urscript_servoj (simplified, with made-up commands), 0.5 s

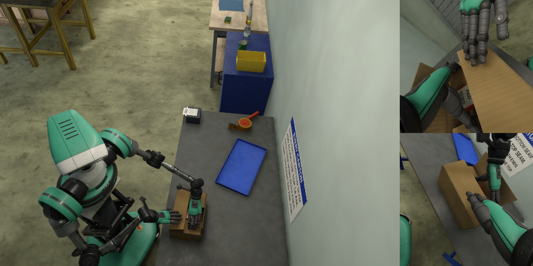R joints 37 19 -52 112 35 -83 12, 400 44 917, -7 -7 -100, 64 76 -10, 30, tips 55 104 74, 27 143 97, 5 154 102, -18 146 96, -39 121 88. L joints 34 25 -20 81 64 -81 -55, 528 164 879, 2 -1 -100, -32 95 -2, 96, tips 15 37 106, 21 -130 107, 3 -130 108, -13 -131 104, -31 -125 83. Torso joints 313. Base. Camera 825 -468 2457, -26 60 -76, 90 43 3
right: servoj([0.6485, 0.3402, -0.9093, 1.9461, 0.6118, -1.4500, 0.2107])
right: rq_move(176)
right: set_thumb([0.055, 0.104, 0.074])
right: set_index([0.027, 0.143, 0.097])
right: set_middle([0.005, 0.154, 0.102])
right: set_ring([-0.018, 0.146, 0.096])
right: set_little([-0.039, 0.121, 0.088])
left: servoj([0.5996, 0.4448, -0.3557, 1.4215, 1.1121, -1.4182, -0.9686])
left: rq_move(0)
left: set_thumb([0.015, 0.037, 0.106])
left: set_index([0.021, -0.130, 0.107])
left: set_middle([0.003, -0.130, 0.108])
left: set_ring([-0.013, -0.131, 0.104])
left: set_little([-0.031, -0.125, 0.083])
set_torso([0.313])
set_base([0.000, 0.000, 0.0000])

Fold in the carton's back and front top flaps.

right: servoj([0.6190, 0.3252, -0.9430, 1.8313, 0.5805, -1.3503, 0.1712])
right: rq_move(175)
right: set_middle([0.004, 0.154, 0.102])
right: set_ring([-0.018, 0.145, 0.096])
right: set_little([-0.040, 0.123, 0.085])
left: servoj([0.6113, 0.4365, -0.3668, 1.3898, 1.1059, -1.4184, -0.9778])
left: set_thumb([0.015, 0.033, 0.109])
left: set_index([0.021, -0.131, 0.107])
left: set_middle([0.004, -0.126, 0.111])
left: set_little([-0.031, -0.126, 0.083])
